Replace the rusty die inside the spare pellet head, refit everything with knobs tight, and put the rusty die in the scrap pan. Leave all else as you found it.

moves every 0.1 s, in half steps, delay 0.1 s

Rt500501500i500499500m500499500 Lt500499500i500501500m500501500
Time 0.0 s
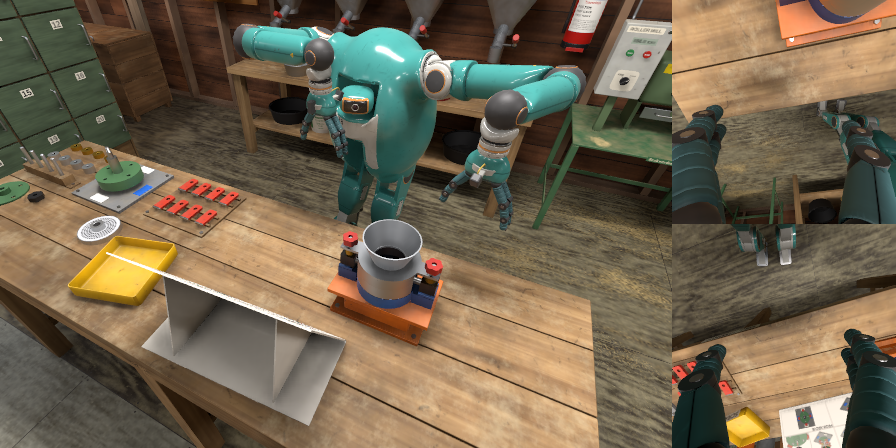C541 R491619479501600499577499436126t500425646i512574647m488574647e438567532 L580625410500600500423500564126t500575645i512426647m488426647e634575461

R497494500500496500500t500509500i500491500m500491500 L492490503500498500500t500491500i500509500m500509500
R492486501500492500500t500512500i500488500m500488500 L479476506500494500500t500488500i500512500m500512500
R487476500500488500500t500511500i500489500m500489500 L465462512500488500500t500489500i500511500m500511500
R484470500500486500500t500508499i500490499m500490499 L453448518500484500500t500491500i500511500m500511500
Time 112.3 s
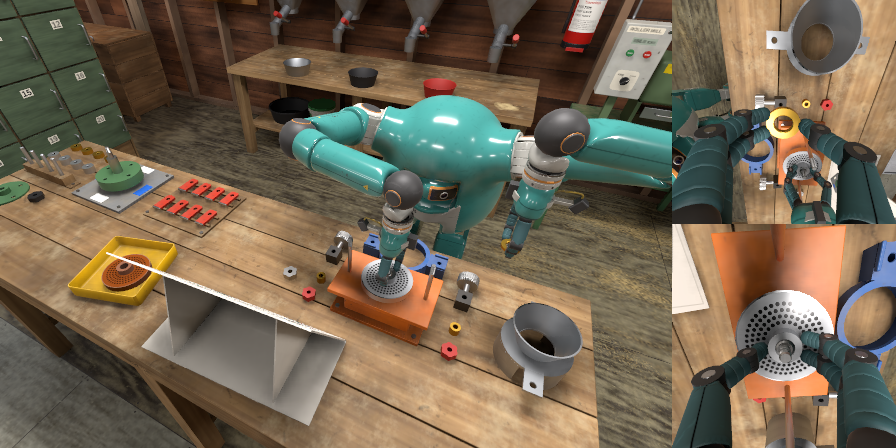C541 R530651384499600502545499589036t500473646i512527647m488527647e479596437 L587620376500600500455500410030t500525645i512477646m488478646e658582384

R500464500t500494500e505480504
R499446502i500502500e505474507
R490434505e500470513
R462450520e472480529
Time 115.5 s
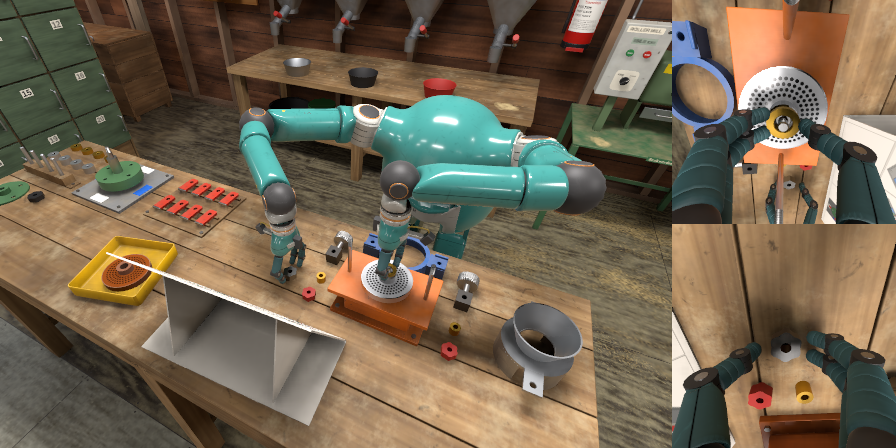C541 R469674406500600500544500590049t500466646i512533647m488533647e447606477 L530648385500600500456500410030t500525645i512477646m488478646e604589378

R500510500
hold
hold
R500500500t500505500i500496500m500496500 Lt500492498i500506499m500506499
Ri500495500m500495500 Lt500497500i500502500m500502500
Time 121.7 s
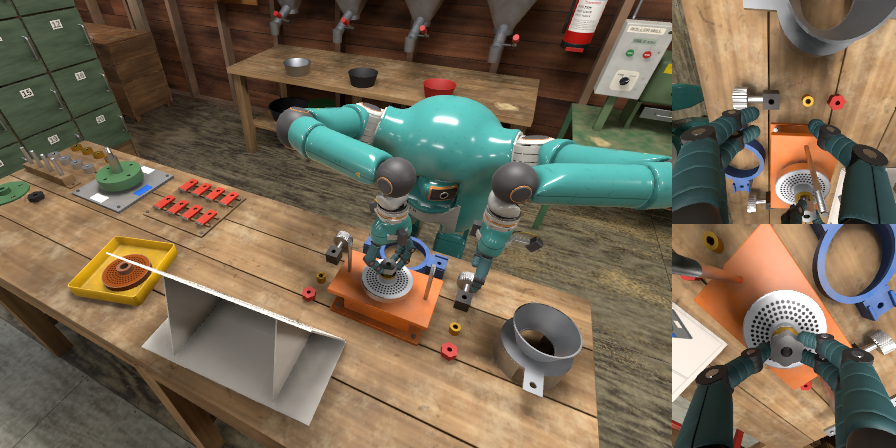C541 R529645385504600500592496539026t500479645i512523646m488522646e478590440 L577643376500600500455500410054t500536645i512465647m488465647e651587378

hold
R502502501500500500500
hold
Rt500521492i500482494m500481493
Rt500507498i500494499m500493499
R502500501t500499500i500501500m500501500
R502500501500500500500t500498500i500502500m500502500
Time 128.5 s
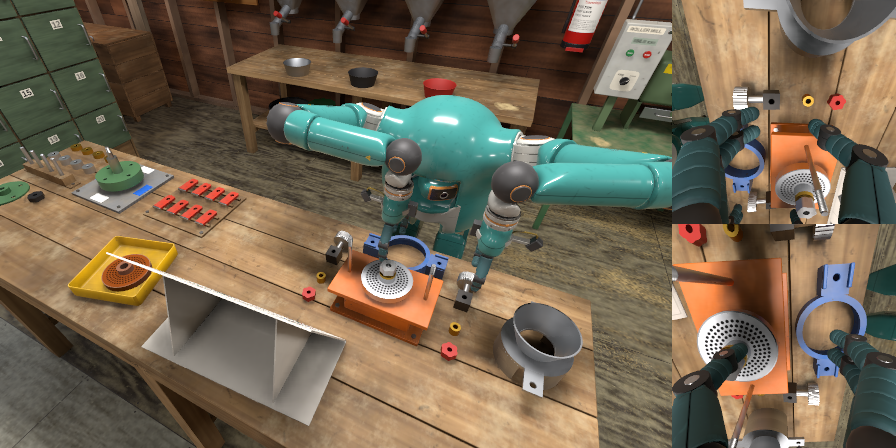C541 R534646403500600500544500590090t500451646i512558647m488558647e472589445 L577643376500600500456500410054t500536645i512465647m488465647e651588378

R526500488t500490499
R524500481t500489499
R521500476t500487498
R510500479t500486498
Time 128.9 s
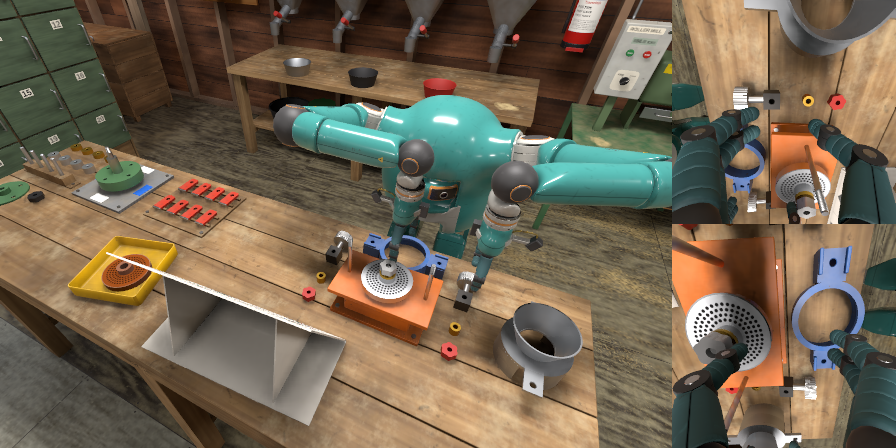C541 R540646402500600500544500590091t500450647i512558647m488558647e477589441 L577643376500600500455500410054t500536645i512465647m488465647e651587378

Rt500485498
R495500493t500484497
Rt500484497
Rt500484497
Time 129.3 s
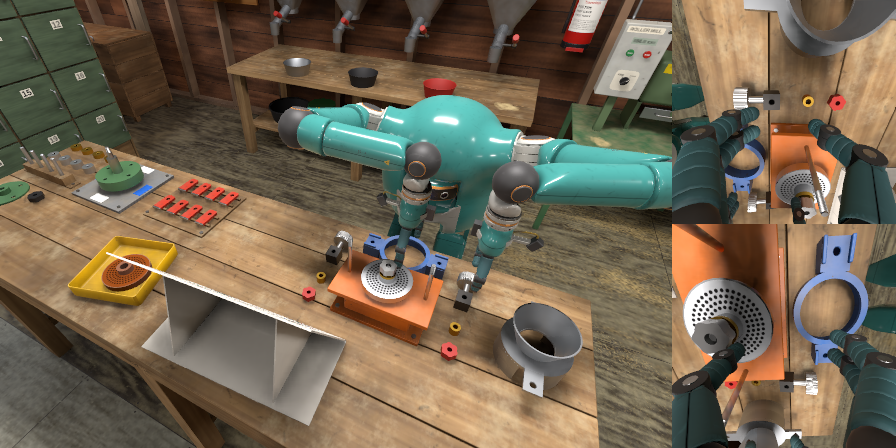C541 R542646400500600500543499590094t500446646i512558647m488558647e479590439 L577643376500600500456500410054t500536645i512465647m488465647e651587378

R491500495t500484497
Rt500490498i500499500m500500499
R494492500t500507499i500490500m500491500
R500482506t500510499i500488500m500489500
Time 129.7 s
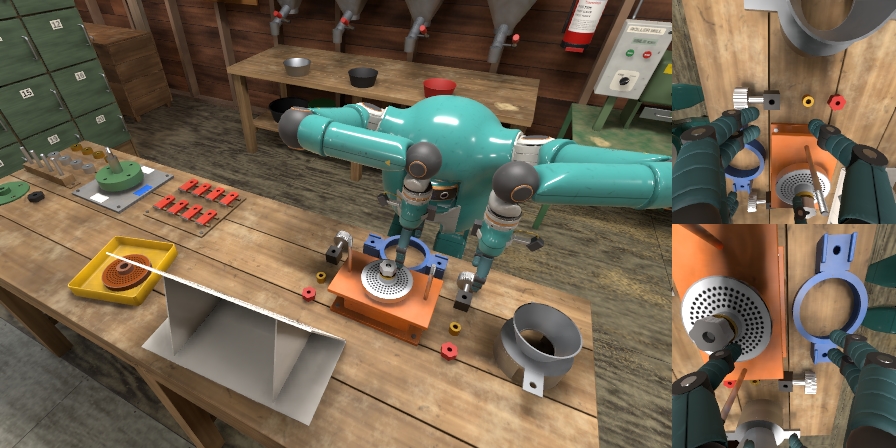C541 R543646400501600500543499590097t500443646i512558647m488558647e479590439 L577643376500600500456500410054t500536645i512465647m488465647e651587378

R496474499499496502500i500488500m500488500e502482507
R485474484500484500500t500507500i500488500m500489500e500488506
R473482466500474500500t500504500i500488500m500488500e497504500
R467494456500468500500t500504500i500488500m500488500e500512494
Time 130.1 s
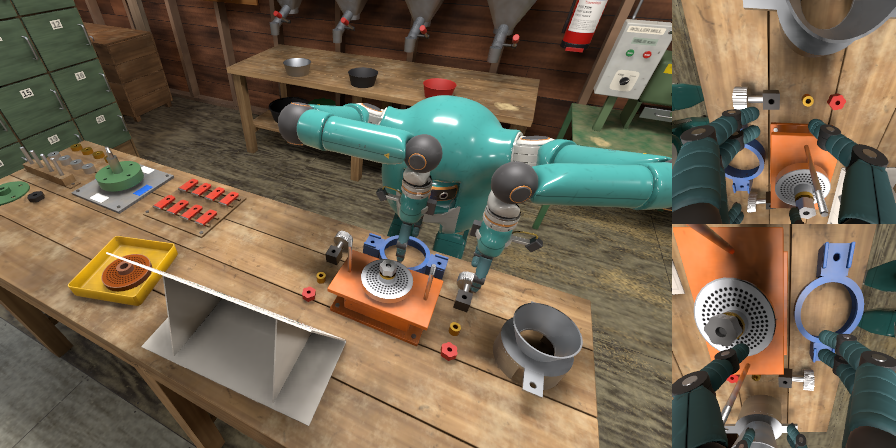C541 R541641399500600500538500592075t500453645i512545647m488545647e479587440 L577643376500600500455500410054t500536645i512465647m488465647e651588378

R464502453500464500500t500506500i500495500m500495500e498512496
R463504454500464500500t500508500i500495500m500495500
R469508463500470500500t500507500i500499500m500499500
R478516473500478500500t500508499i500491499m500491499
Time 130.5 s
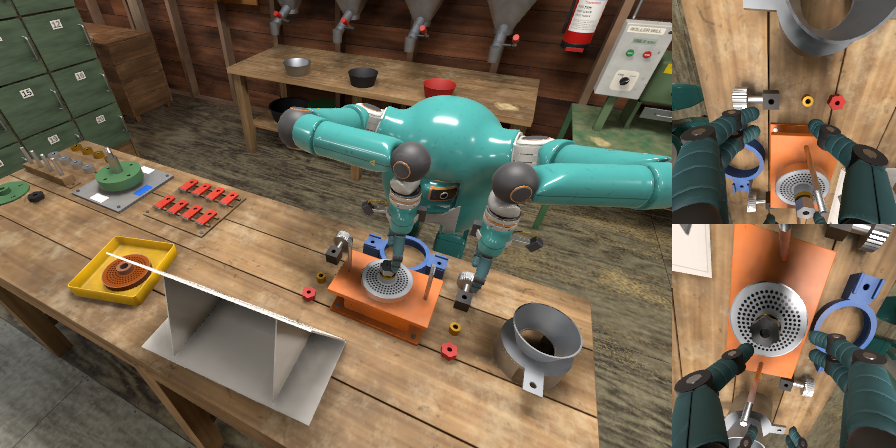C541 R533640389500600500513500599059t500459645i512535647m488536647e479590439 L577643376500600500456500410054t500536645i512465647m488465647e651588378

R487524484499488502500t500504500i500498500m500497500
R495526493499496502500t500506499i500495499m500496499
R500518500t500502500i500502500m500501500
hold
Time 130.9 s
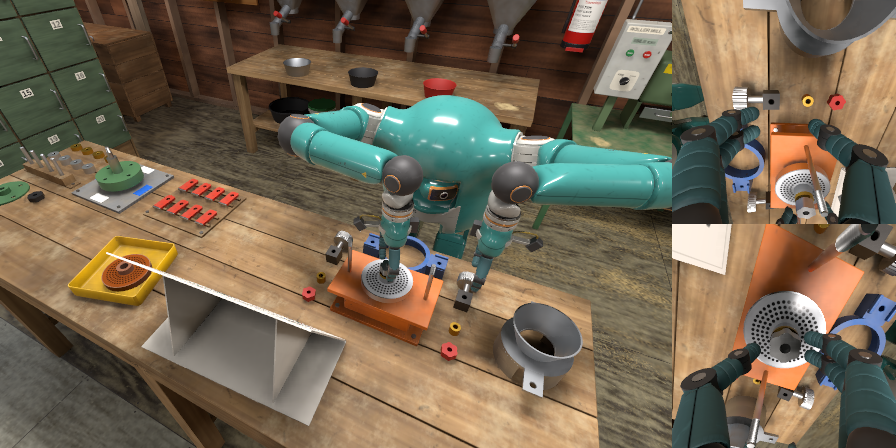C541 R530645384500600500502500600047t500466645i512530646m488531646e479594438 L577643376500600500456500410054t500536645i512465647m488465647e651588378

hold
hold
Rt500504500i500496500m500496500
hold
Ri500495500m500495500
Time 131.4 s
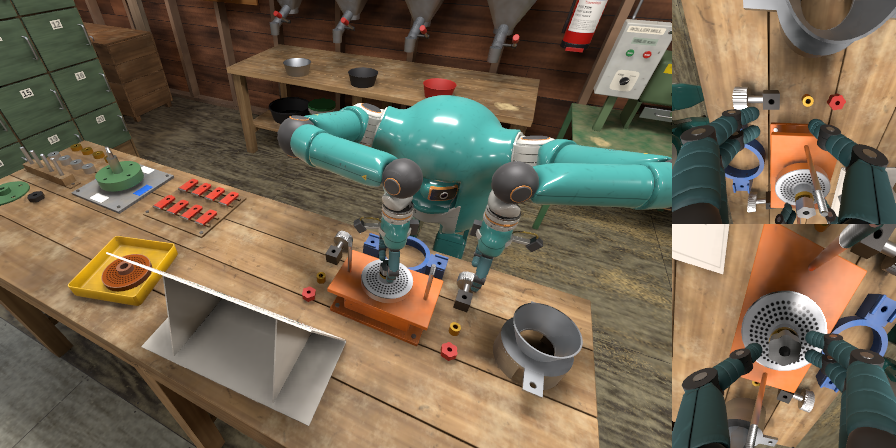C541 R530646385500600500502500600046t500468645i512531646m488531646e478594438 L577643376500600500455500410054t500536645i512465647m488465647e651588378

Rt500504500i500496500m500496500
Rt500504500i500496500m500496500
Ri500496500m500496500
Rt500504500i500496500m500496500
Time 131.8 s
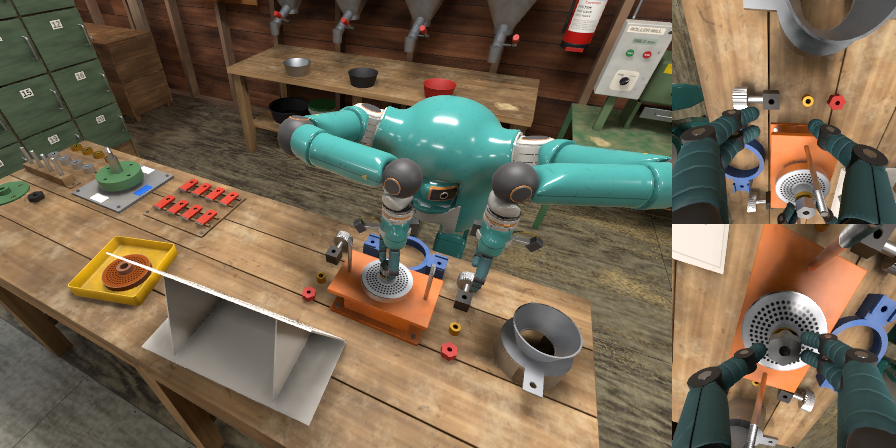C541 R530646385500600500502500600036t500473645i512526646m488525646e478594438 L577643376500600500455500410054t500536645i512465647m488465647e651588378

Rt500504500i500496500m500496500
Rt500501500i500501500m500496500
Rt500501500i500499500m500499500
Rt500513496i500490497m500491497
Rt500523491i500481494m500483494
R500502500500510500500t500521492i500483494m500484494
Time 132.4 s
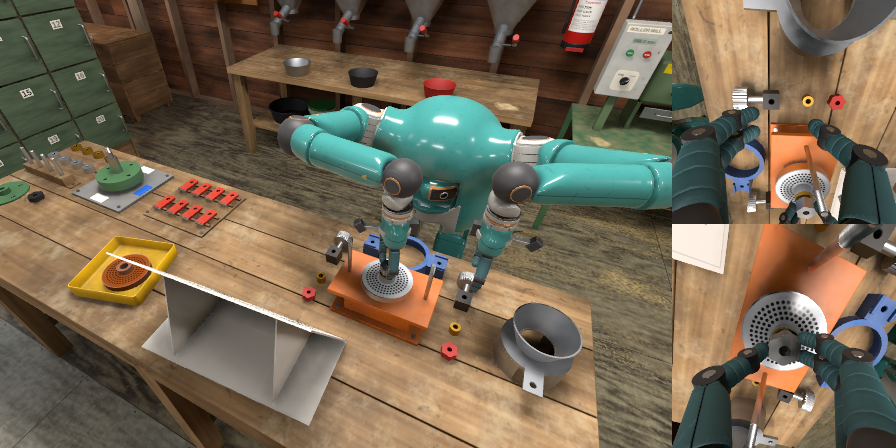C541 R530646385500600500502500600028t500476645i512522646m488522646e478594438 L577643376500600500456500410054t500536645i512465647m488465647e651588378

R500500500500544500500t500521492i500483495m500484495
R498500499500576500500m500483495e503486503
R498500499500588500500t500523491i500482494m500482494
R499500502499578502500t500526489i500479492m500479492
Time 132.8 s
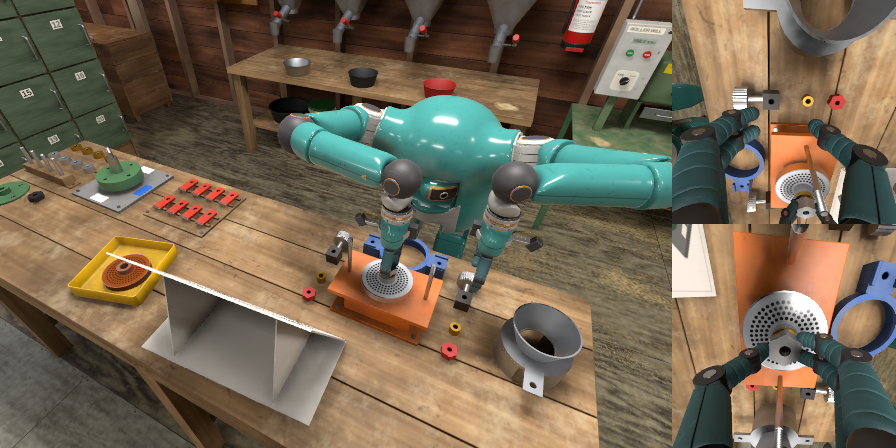C541 R530646385500600500540500591027t500477645i512522646m488521646e479593438 L577643376500600500456500410054t500536645i512465647m488465647e651588378

R500500500499544502500t500528487i500477491m500477491
R500500500
hold
R500500500500502500500
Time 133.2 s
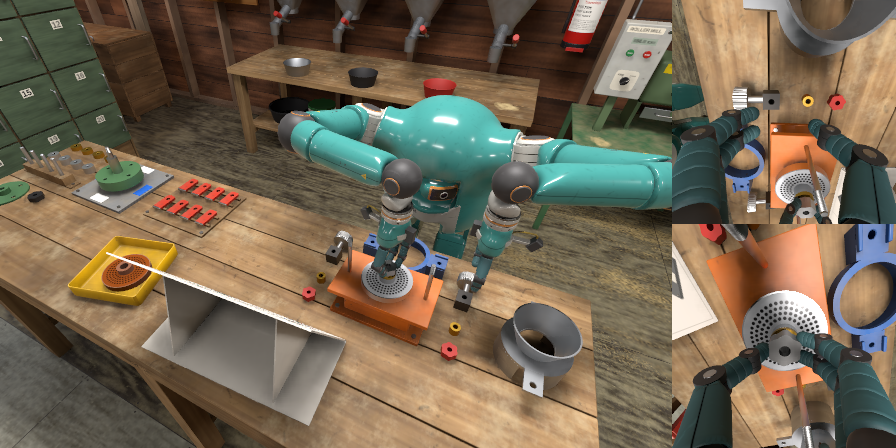C541 R530646385500600500563500577027t500477645i512521646m488521646e479592438 L577643376500600500456500410054t500536645i512465647m488465647e651588378

hold
R500500500500514500500
R500500500500550500500e503488503
R499500502499584502500
R499500502499596502500
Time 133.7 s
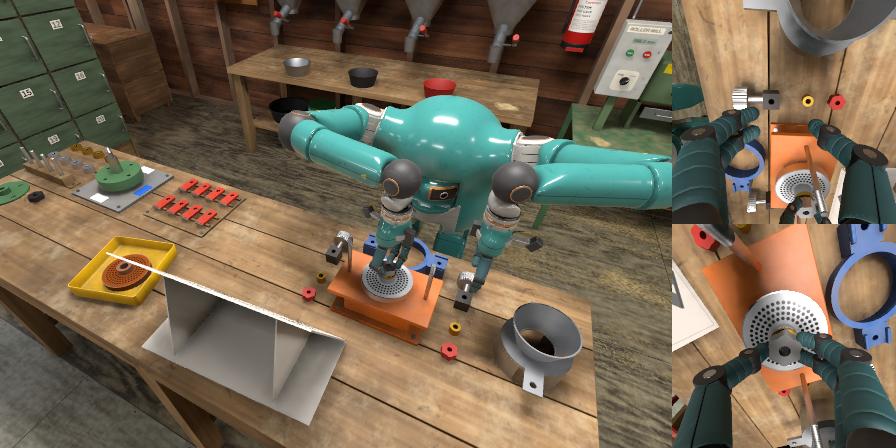C541 R530646385500600501575499566027t500477645i512521646m488521646e479591439 L577643376500600500455500410054t500536645i512465647m488465647e651588378

R499500502499598502500e503482505
R499500502499600502500
R499500502499588502500
R500500500500552500500
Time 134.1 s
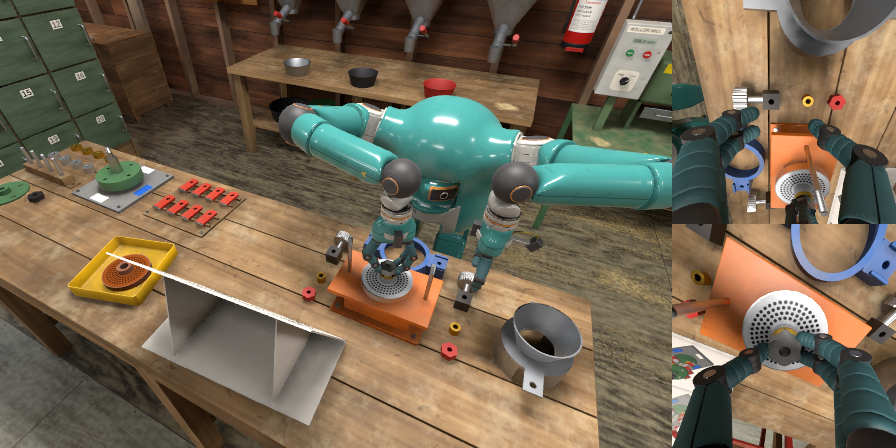C541 R530646385500600500600500500027t500477645i512521646m488522646e479588440 L577643376500600500456500410054t500536645i512465647m488465647e651588378

Ri500481492m500475490
hold
hold
R498500496499520502500
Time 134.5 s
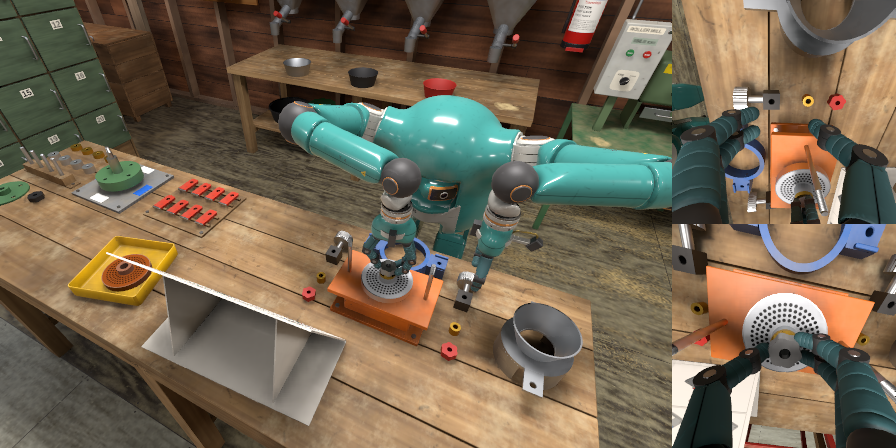C541 R530646386500600501598500479026t500477645i512519646m488522646e479587440 L577643376500600500456500410054t500536645i512465647m488465647e651588378

R498500496499538502500e503490503
R498500496499546502500
R497500495499544502500i500483493
R497500492497528500500
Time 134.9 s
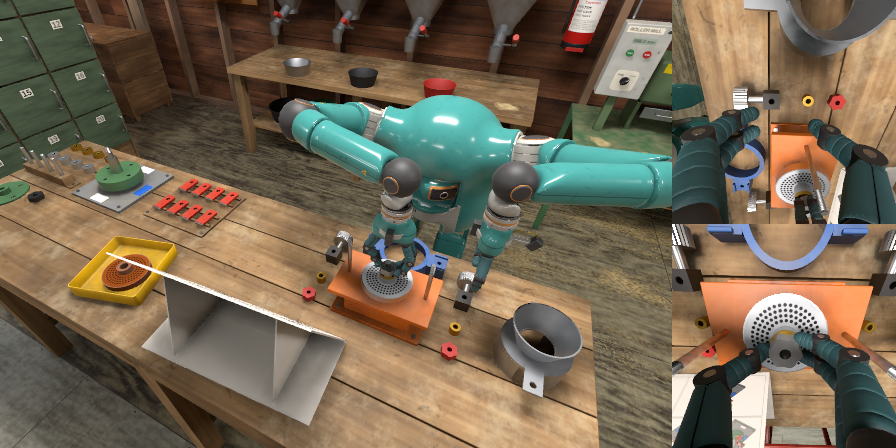C541 R530646386500600500593500462026t500477645i512518645m488523646e480586440 L577643376500600500456500410054t500536645i512465647m488465647e651587378

Ri500486495m500473490
R494500492500504500500
hold
Rt500521492i500490497m500479493 Lt500504500i500496500m500496500
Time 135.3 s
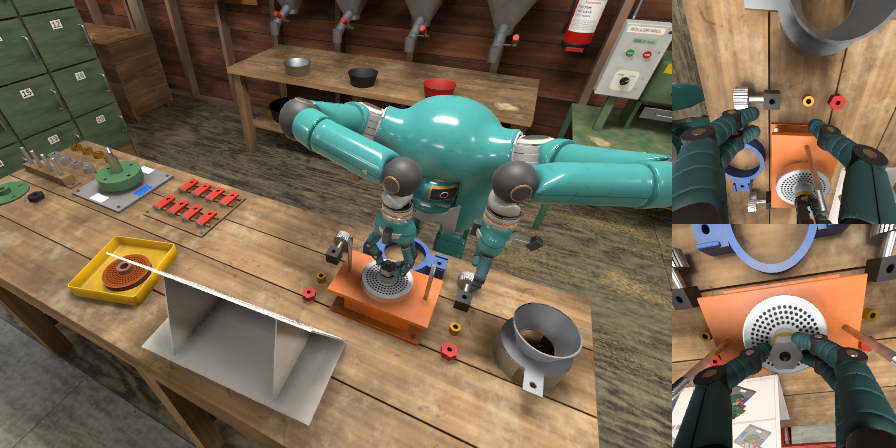C541 R531646386500600500586500448024t500478644i512516645m488523647e480586441 L577643376500600500456500410054t500536645i512465647m488465647e651588378

Rt500507498i500497499m500493498 L498502506
R495498490499504502500t500499500i500501500m500501500 L495504512
Rt500498500i500502500m500502500 L494506516
Rt500497500i500503500m500503500 L496506520
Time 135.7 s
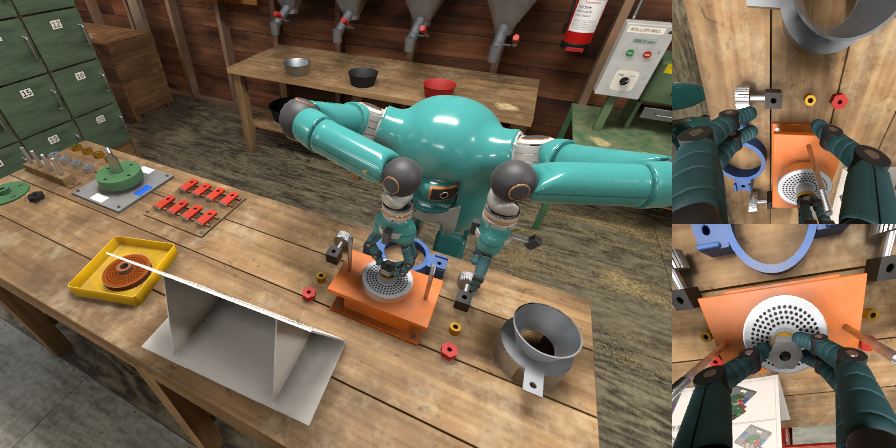C541 R531646386500600501585500448027t500477645i512517646m488524647e480585440 L577643378500600500455500410060t500539645i512462647m488462647e651587378

Rt500497500i500503500m500504500 L493506526
R495496496t500487500i500516500m500511500 L492508530
R497478497t500483500i500522500m500513500 L491510535
R499462502500496500500t500488500i500522499e505476510 L491510537
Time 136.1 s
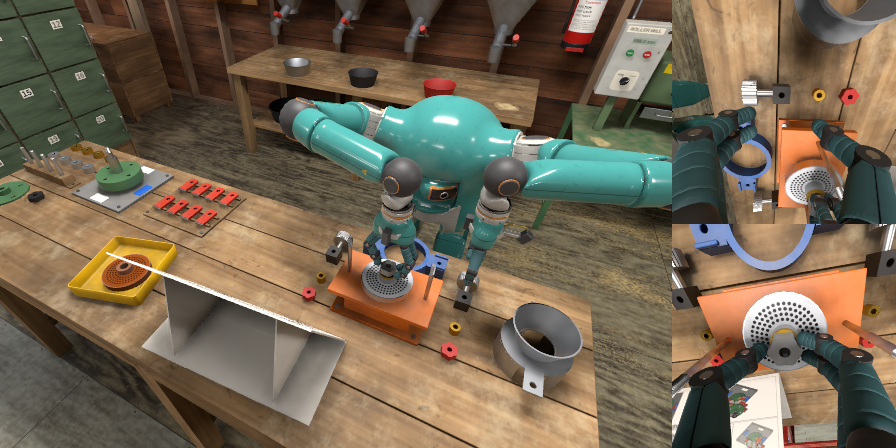C541 R530646385500600500584500446038t500471645i512524646m488529647e480585440 L576645383500600500456500410061t500540645i512462647m488462647e649587378

R500458513500482500500t500495500i500509500 L490510542
R499464526500464500500i500501500 L490510545
R499482538501446498500i500497501 L489510546
R496496544501434498500 L489512546e480490499
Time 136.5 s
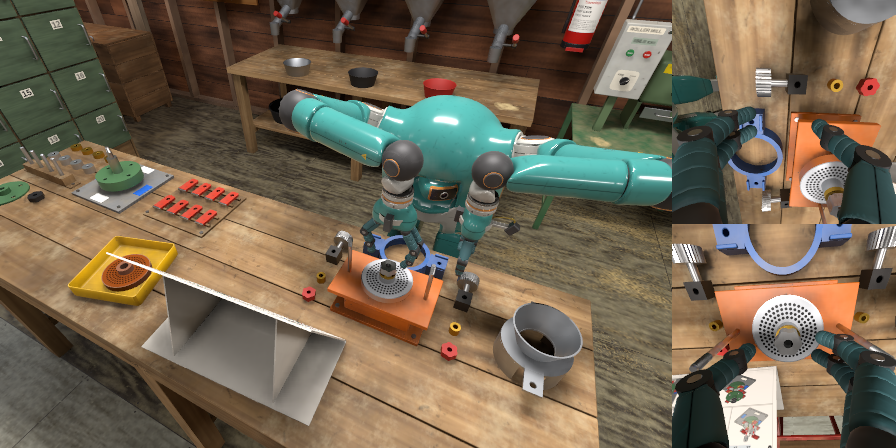C541 R530638387500600500589500455064t500460645i512542646m488539647e480581443 L574647391500600500456500410061t500540645i512461647m488462647e646587377

R496502547500430500500 L490512545
R498502548500428500500e472506520 L492514543
R498504548501428498500e473504522 L492516540
R496508550501430498500 L491520535
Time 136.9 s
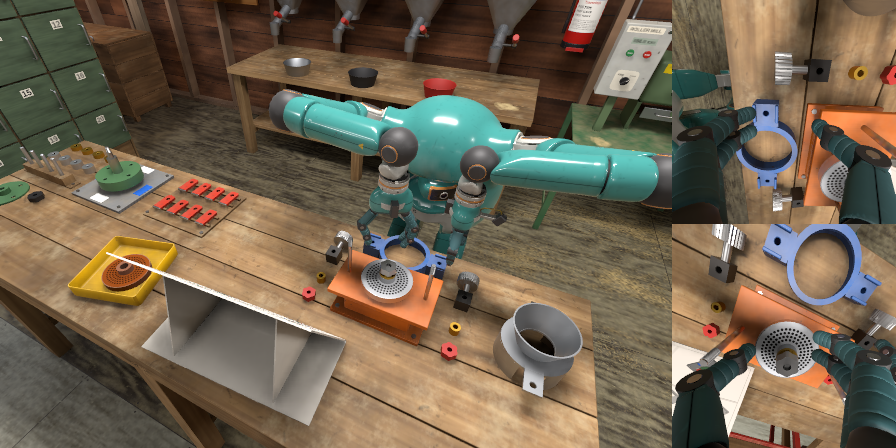C541 R529637398500600499599500510062t500460645i512539647m488539647e473583448 L571650402500600500456500410061t500540645i512461647m488462647e641585377

R496516557502430501500 L494524529
R495520564502432501500 L496524523
R494532577501436498500e464516532 L497526519
R493546587501440498500 L497526513
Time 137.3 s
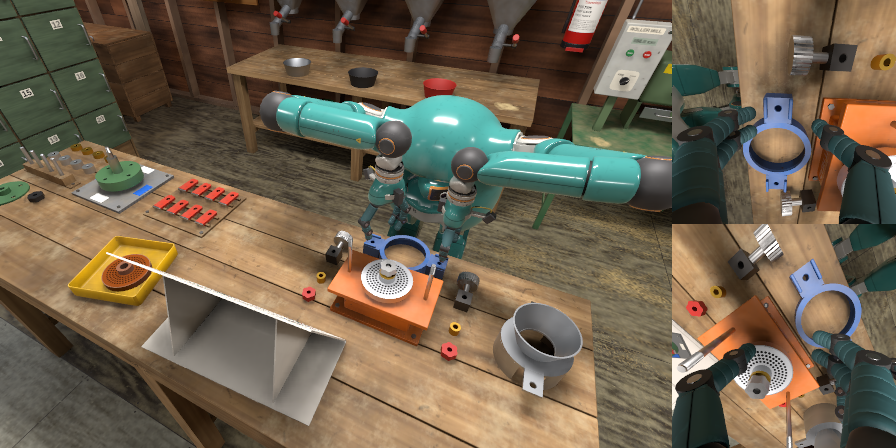C541 R528640411499600500580501560062t500460645i512539647m488539647e466586452 L570655409501600500456500410061t500540645i512461647m488462647e635586376

R493556581501444498500 L498524509
R495562564501452498500 L498522506
R497560543503472500500 L499520504
R499558526502490501500 L500518500
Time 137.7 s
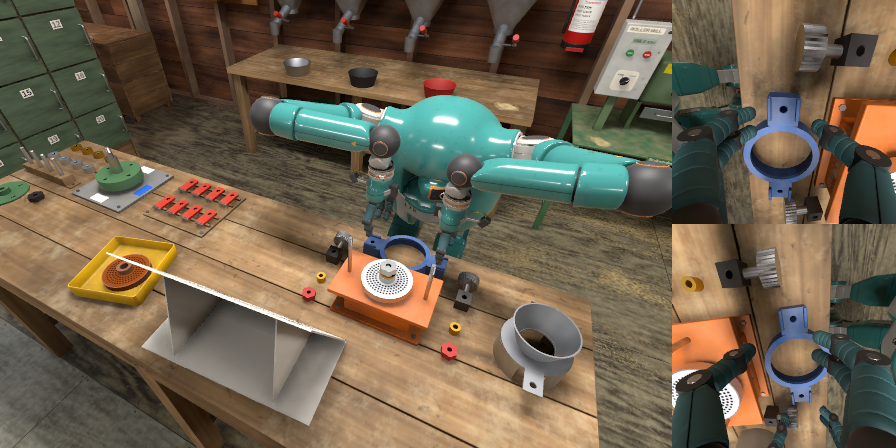C541 R527650427500600499551500586062t500460645i512539647m488539647e459592459 L570659411501600500456500410061t500540645i512461647m488462647e632588374

R500548513 L500514500
R500534506 L500510500
R500518500e498504499 L500506500
hold
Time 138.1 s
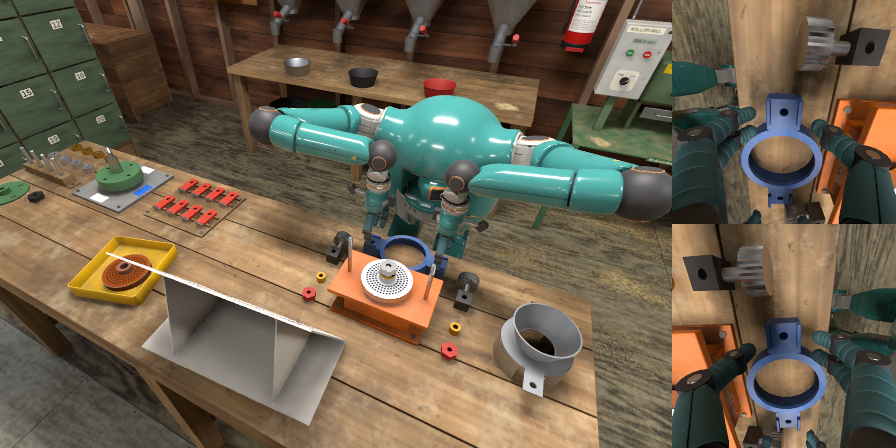C541 R527662432500600500544500590062t500460645i512539647m488539647e457598458 L569663411500600500456500410061t500540645i512461647m488462647e631590374

R500500500
hold
L500502500
R500508500 L500510500
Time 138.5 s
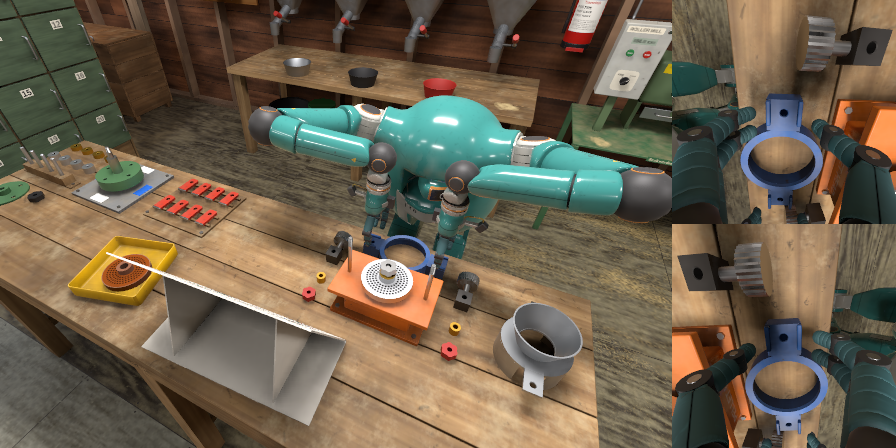C541 R527663432500600500544500590062t500460645i512539647m488539647e457597458 L569663411500600500456500410061t500540645i512461647m488462647e631590374

R498518499 L500518500500498500500
R498524499 L500522500e494506498
R500524500 L500526500e495508496
R500522500 L501524498e495512496
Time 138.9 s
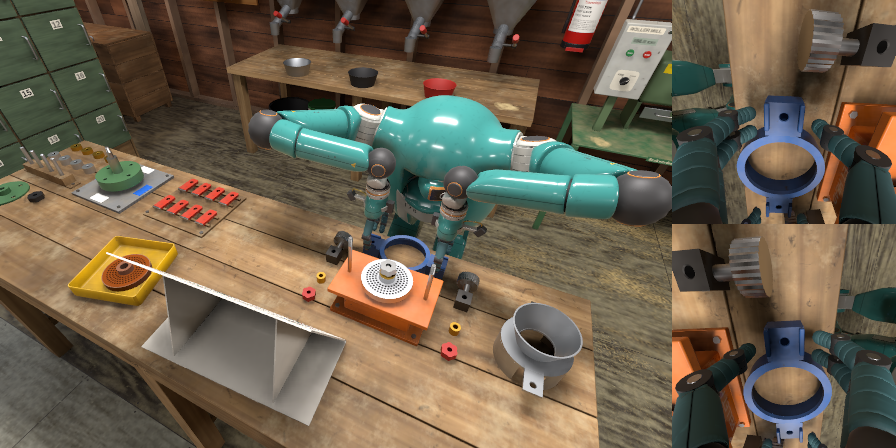C541 R527667432500600500544500590062t500460645i512539647m488539647e457599458 L569667411500600500456500410061t500540645i512461647m488462647e631591373

R500522500 L500522500e497512495
R500518500 L500518500
R500514500 L500516500
R500508500
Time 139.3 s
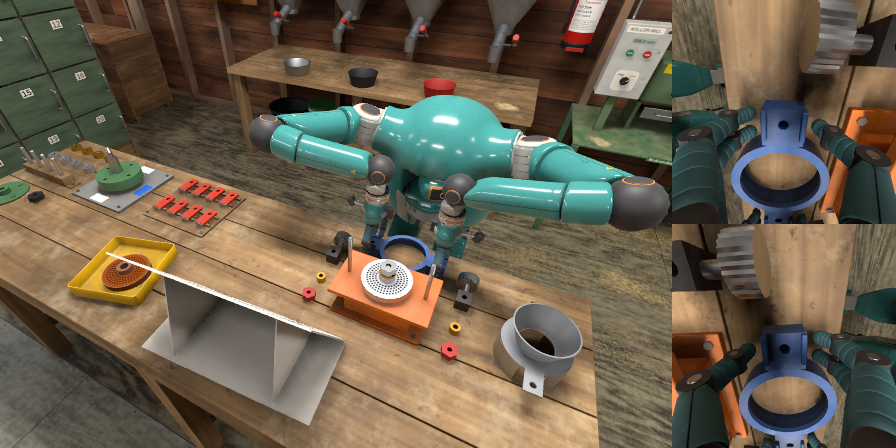C541 R527672432500600500544500590062t500460645i512539647m488539647e457602457 L569672411500600500456500410061t500540645i512461647m488462647e630594372

hold
hold
Rt500504501i500496500m500496500 Lt500496500i500504500m500504500
Rt500505501i500495500m500495500 Lt500495500i500505500m500505500
Rt500505500i500495500m500495500 Li500505500m500505500
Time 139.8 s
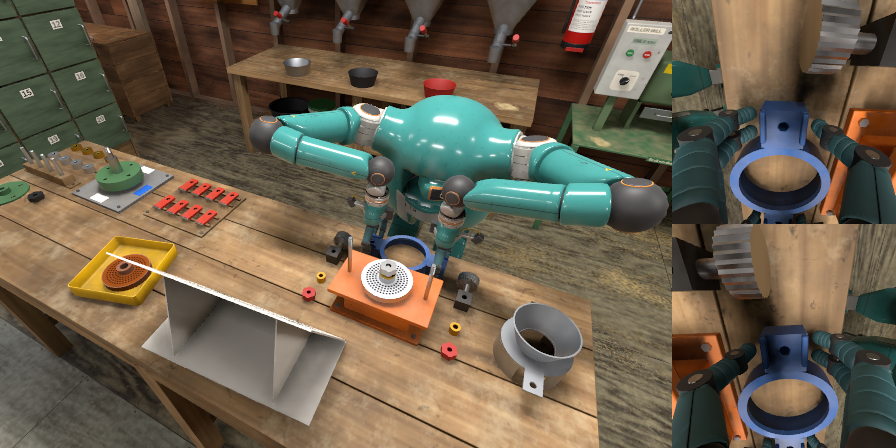C541 R527672432500600500544500590059t500461645i512538647m488538647e457603456 L569673411500600500456500410058t500538645i512463647m488463647e629594372

Rt500505500i500495500m500495500 Lt500495500i500505500m500505500
Rt500505500i500495500m500495500 Lt500495500i500505500m500505500
Rt500505500i500495500m500495500 Li500505500m500505500
Rt500505500i500495500m500495500 Lt500495500i500505500m500505500
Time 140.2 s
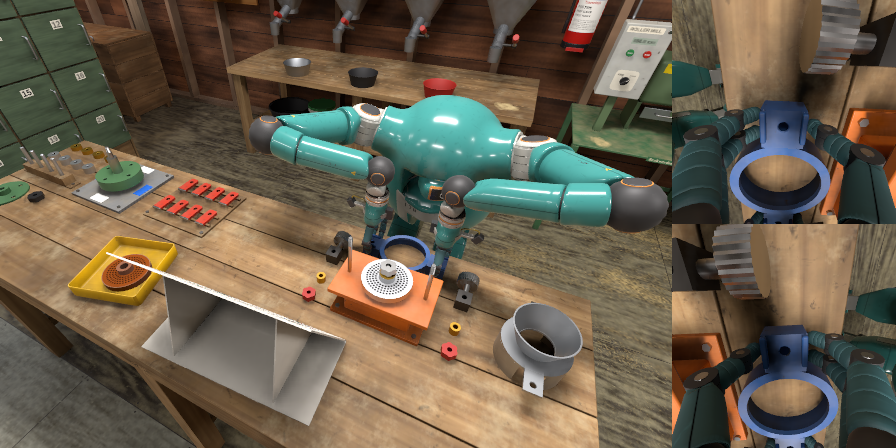C541 R527672432500600500544500590049t500467646i512533647m488533647e457603456 L569673411500600500456500410048t500533645i512468647m488468647e629594372

Rt500501500i500499500m500499500 Lt500499500i500501500m500501500
Rt500512497i500491498m500491498 Lt500489498i500509498m500509498
Rt500523492i500483495m500483495 Lt500478493i500518495m500518495
R501498498t500531487i500476492m500476492 L500498500t500470488i500524492m500524492
R501482498 L500482500
R498462499t500530488i500475492m500475492 L498462499t500470488i500525492m500525492
R498440499t500529489 L498440499t500471489
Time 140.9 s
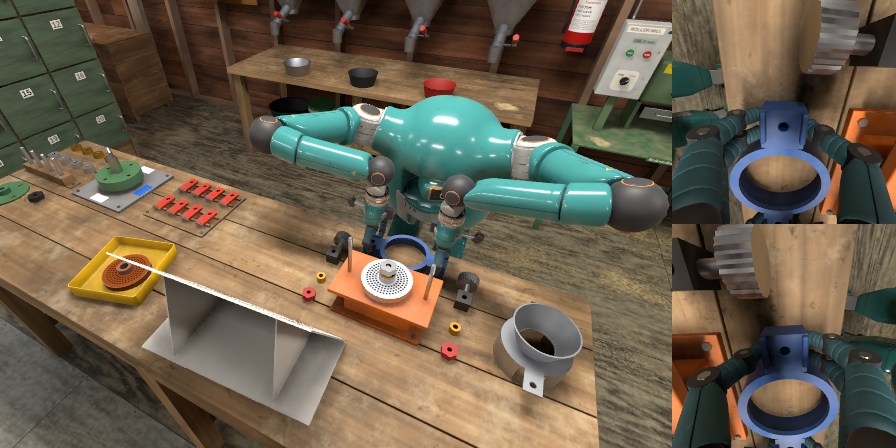C541 R527671431500600500544500590042t500471645i512530646m488530646e457602456 L569671411501600500456500410042t500529645i512470646m488470646e630594372

R500422497 L498424499
R496410486 L493410486e521456518
R488406474e506454518 L487404473e518458519
R482406460e507458514 L480406462e513466516
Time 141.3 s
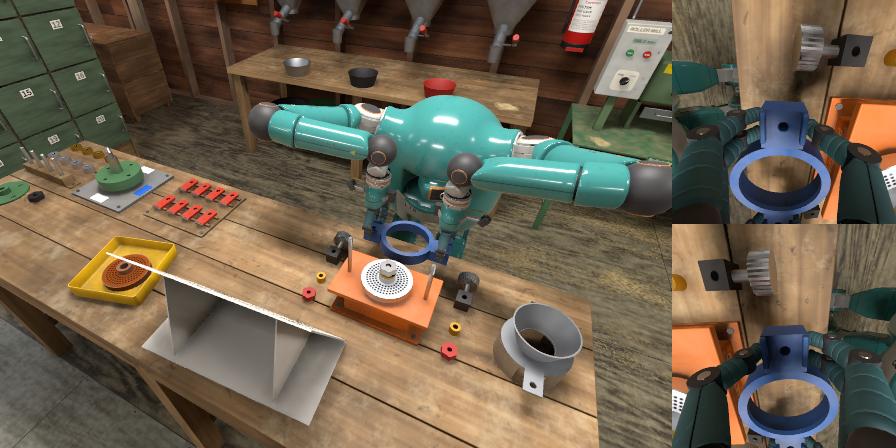C541 R526658431500600500544500590041t500471645i512530646m488530646e458594460 L569658410500600500456500410042t500529645i512470646m488470646e633586375

R478410452e509466508 L475410452e505472512
R476414448e513472500 L474414448e496478510
R475418447e515476495 L473418445e489480509
R471426438500502500500e519480487 L469426438e481482507
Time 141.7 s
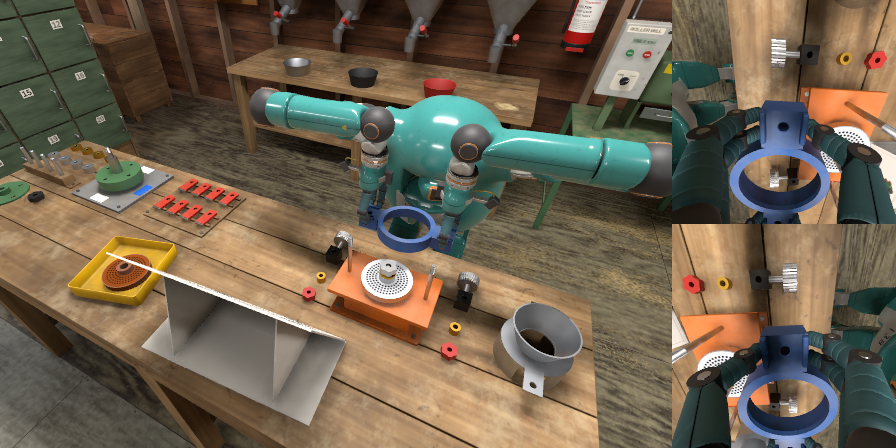C541 R522638422500600500544500590041t500471645i512530646m488530646e460586462 L565638401500600500456500410042t500529645i512470646m488470646e635580378

R467438432e521484481 L465438430
R467460429e520494477 L464460429
R468482430e519504472 L467482432
R473494440e517506475 L472494441
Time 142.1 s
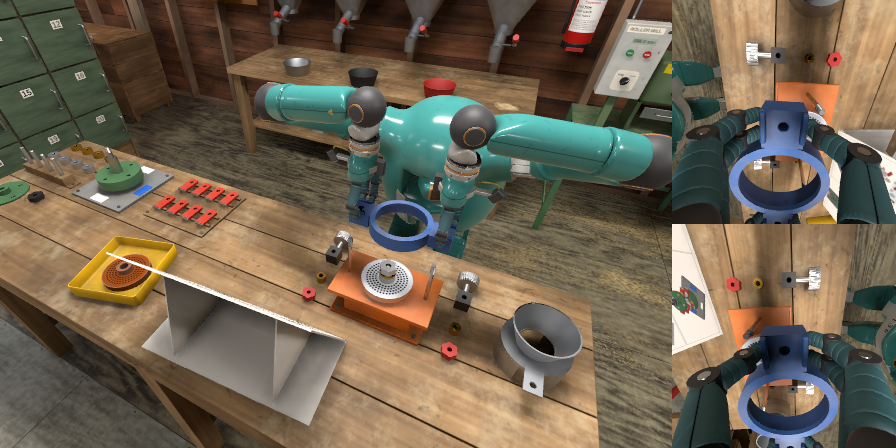C541 R514622406500600501545499589041t500471645i512530646m488530646e464583458 L557622385500600501456501410042t500529645i512470646m488470646e629577379

R478500452e513504482 L477498453
R486510470 L485508471
R493516486 L493514486
R498512496 L497510497
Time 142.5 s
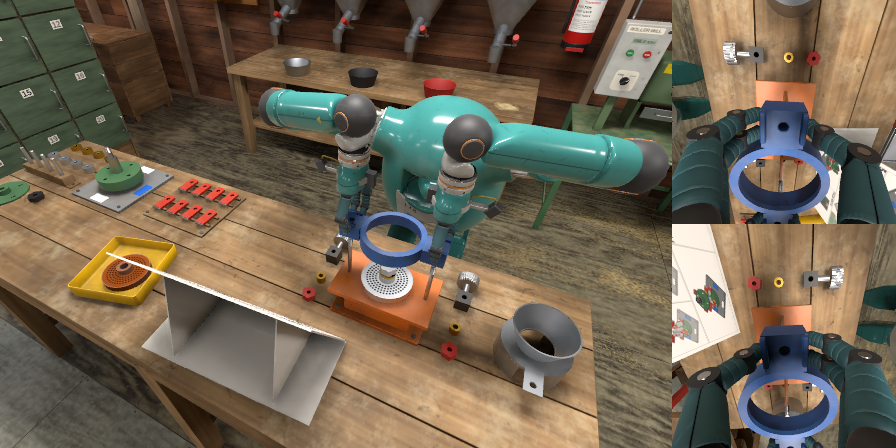C541 R509621396500600501545499589041t500471645i512530646m488530646e467584453 L552622375500600501456501410042t500529645i512470646m488470646e624579378

hold
L500498500
L500498500
hold
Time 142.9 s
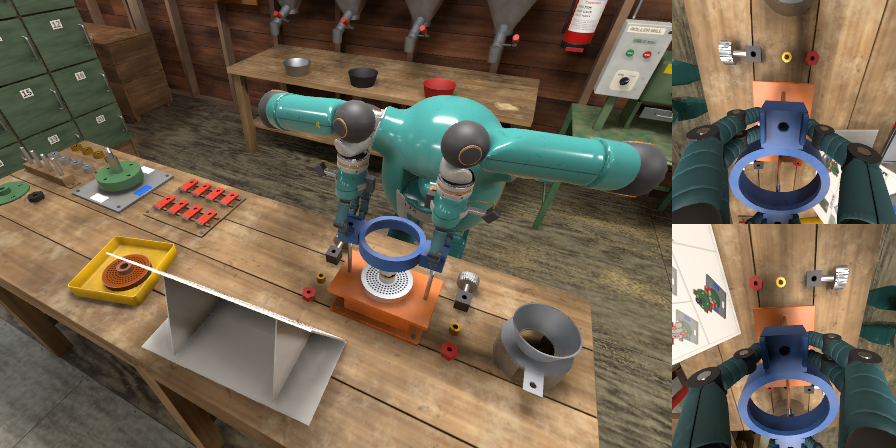C541 R509624395500600500545500589041t500471645i512530646m488530646e466585453 L551624374500600500456500410042t500529645i512470646m488470646e624579378

R500506500 L499506502
R502512501500498500500 L499512502499500502500
R502514501 L499514502
R503512500 L500512500
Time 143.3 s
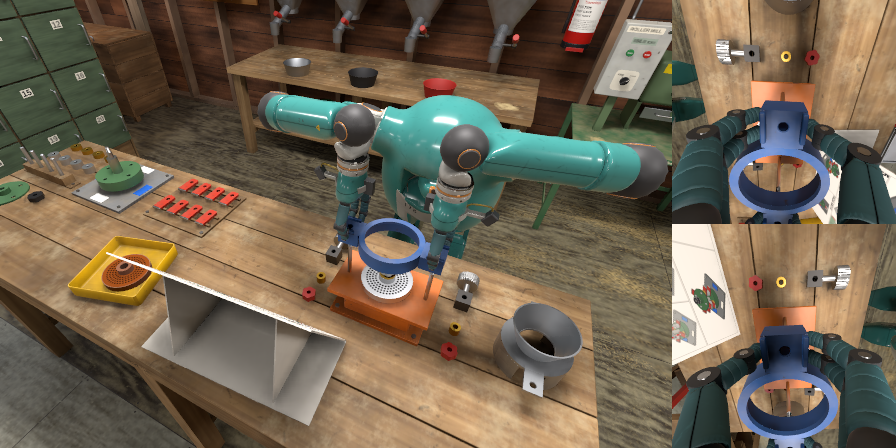C541 R508626395500600500544500590041t500471645i512530646m488530646e466586453 L551626374500600500456500410042t500529645i512470646m488470646e624580378

R503514500 L500514500
R503514500 L500514500
R501510498 L498510499
R500502500
